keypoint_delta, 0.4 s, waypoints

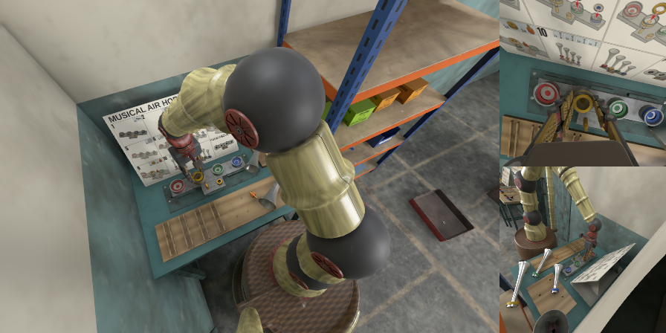R -211 708 391, -2 100 0, 75 1 66, 41. Camera 774, 0 86 51, 100 0 0

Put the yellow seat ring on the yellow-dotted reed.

R500500498493499496508499509
